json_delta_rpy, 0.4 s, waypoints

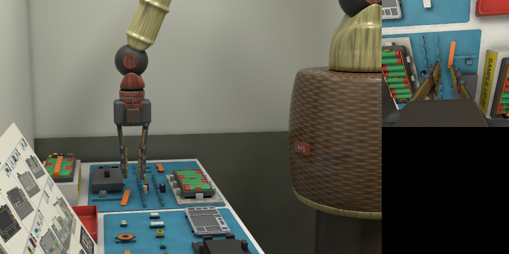R 574 -206 897, 0 0 -100, 96 -27 0, 26. Base. Camera 1009 1130 1270, -40 -90 -18, -91 41 0

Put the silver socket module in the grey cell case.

{"arm": {"position": {"x": 72.9, "y": -18.8, "z": -14.5}, "rotation": {"roll": -0.5, "pitch": 0.1, "yaw": 0.1}}, "base": {"forward": 0.1, "left": 0.0, "turn_left": 0.0}}
